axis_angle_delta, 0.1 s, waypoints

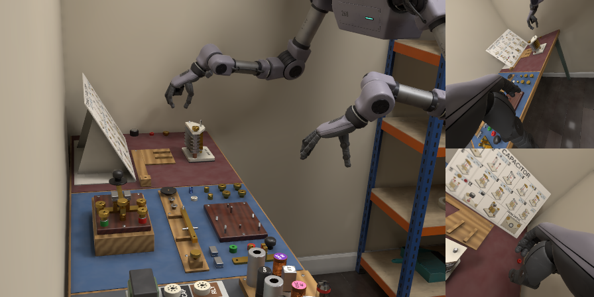R 510 -448 153, 3 -9 -100, 94 -34 6, 34, tips 15 22 124, 23 71 125, 5 72 125, -11 40 66, -27 38 59. L 369 289 189, 3 -4 -100, -64 77 -5, 96, tips 15 12 123, 26 -105 124, 5 -106 125, -16 -106 122, -40 -102 103. Base. Camera 1276 1428 721, -43 -84 -34, -90 44 5

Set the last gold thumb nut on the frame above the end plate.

right position: 0.1 -0.5 -0.5; gripper: 3.5; thumb: 0.0 0.0 0.1; index: 0.0 0.0 0.0; middle: 0.0 0.1 0.0; ring: 0.0 0.0 -0.1; little: 0.0 0.0 0.0
left position: 0.0 0.0 0.0; rotation: -0.03 0.10 0.99 0.5
base: 0.0 0.0 0.0
